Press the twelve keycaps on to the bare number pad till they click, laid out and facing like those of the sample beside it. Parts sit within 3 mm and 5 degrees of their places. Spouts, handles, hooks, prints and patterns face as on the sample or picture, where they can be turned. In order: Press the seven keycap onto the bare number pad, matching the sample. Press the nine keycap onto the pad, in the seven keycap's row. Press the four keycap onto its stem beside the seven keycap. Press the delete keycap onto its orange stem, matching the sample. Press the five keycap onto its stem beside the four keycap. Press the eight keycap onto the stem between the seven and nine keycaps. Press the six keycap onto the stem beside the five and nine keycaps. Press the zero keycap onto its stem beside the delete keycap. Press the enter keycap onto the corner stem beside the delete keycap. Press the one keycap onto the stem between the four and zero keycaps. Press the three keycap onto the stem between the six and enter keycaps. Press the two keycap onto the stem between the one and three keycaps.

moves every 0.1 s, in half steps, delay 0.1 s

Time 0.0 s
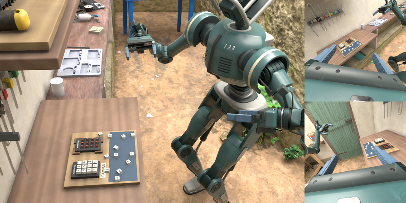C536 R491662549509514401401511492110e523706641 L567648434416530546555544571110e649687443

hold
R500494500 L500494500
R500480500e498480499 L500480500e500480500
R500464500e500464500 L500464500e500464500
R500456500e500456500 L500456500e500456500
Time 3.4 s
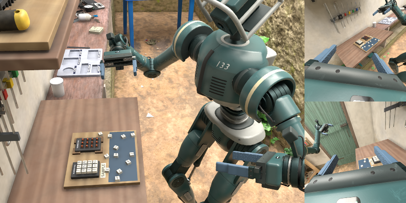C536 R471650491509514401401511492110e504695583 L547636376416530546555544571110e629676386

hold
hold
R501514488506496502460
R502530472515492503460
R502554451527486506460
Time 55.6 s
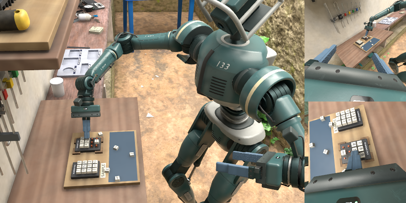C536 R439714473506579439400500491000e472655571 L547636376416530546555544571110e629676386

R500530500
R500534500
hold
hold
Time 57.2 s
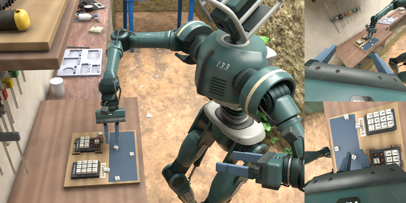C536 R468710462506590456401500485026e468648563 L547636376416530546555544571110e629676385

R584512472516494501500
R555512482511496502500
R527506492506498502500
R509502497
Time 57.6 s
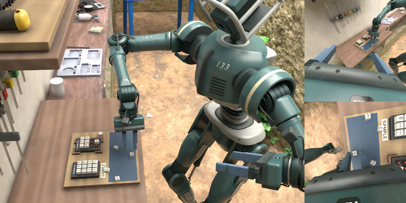C536 R484712457506594467402500481026e466647548 L547636376416530546555544571110e629676385

hold
hold
R500514500
R501528498
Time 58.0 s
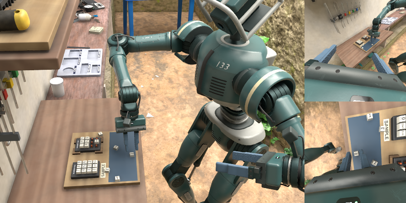C536 R485713457506594467402500481026e466647548 L547636376416530546555544571110e629676385

R501530498
R500524500
R500514500
R500506500500500500483
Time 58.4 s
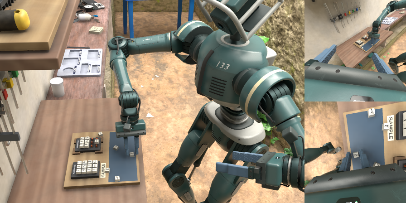C536 R485719456506594467402500481026e467650547 L547636376416530546555544571110e629676385

hold
R500502500
hold
R500498500500502500500
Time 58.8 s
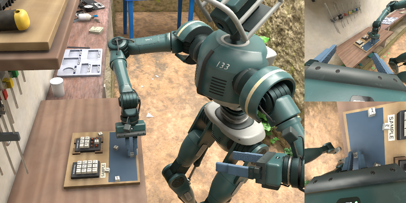C536 R485719456506594467402500481014e467650547 L547636376416530546555544571110e629676385

R497478501500508500500
R493456500500516500495
R484458502500534500500
R475472505501554498500e498480503
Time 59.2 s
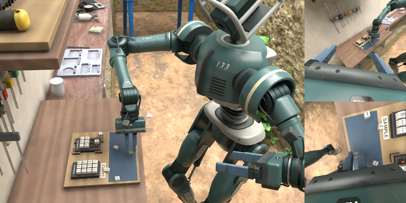C536 R484713456503594466401500490014e467648548 L547636376416530546555544571110e629676385

R465486506500574500500
R458496508500588500500
R458500508500592500500
R457500510500594500500
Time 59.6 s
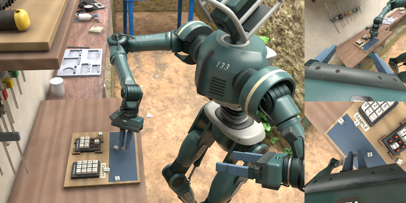C536 R475710458483594471415500552014e466646547 L547636376416530546555544571110e629676385

R459500511500594500500
R461500512500594500500e503502463
R462500513500594500500
R461500515501594503500
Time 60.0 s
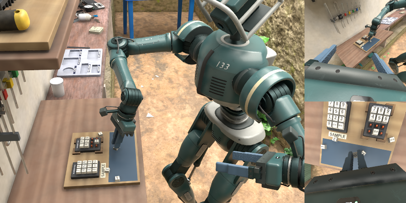C536 R467710461469594487460500592014e467648542 L547636376416530546555544571110e629676385

R464500514502594501500
R465500513500594500500
R467500514499594502500
R467500514499594502500
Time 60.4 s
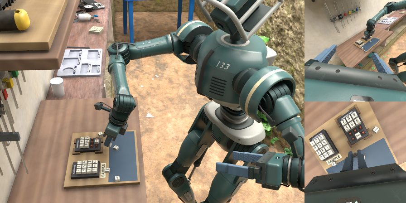C536 R459710464468594513537500593014e469651532 L547636376416530546555544571110e629676386

R470500513500594500500
R471500512500594500500
R472500510500594500500
R473502508500588500500
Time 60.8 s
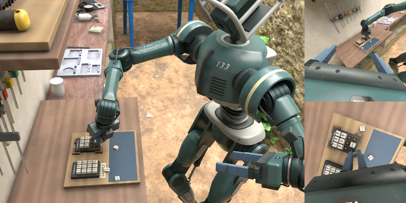C536 R453710467482594529584499554014e470653526 L547636376416530546555544571110e629676386

R477504506499570502500
R485504504499548502500
R493502503500524500500
R497500501
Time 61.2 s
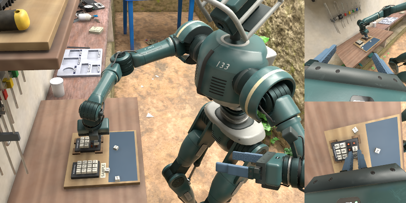C536 R449711468497594534599500510014e472654521 L547636376416530546555544571110e629676386

hold
hold
R500502500
R500506500
R500514500
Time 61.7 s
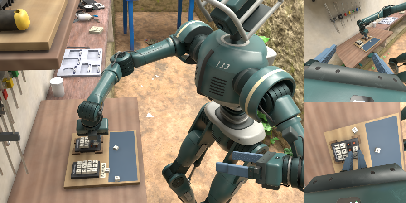C536 R449712468497594535600499510014e472654521 L547636376416530546555544571110e629676386

R500520500
R500522500
R500522500
R500526500
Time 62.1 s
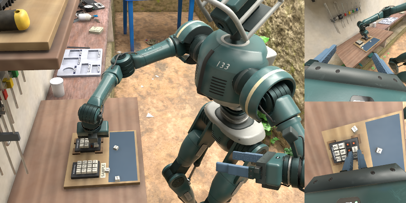C536 R449714468497594535600499510015e473655520 L547636376416530546555544571110e629676386

R497530501
R497528501
hold
R497528501
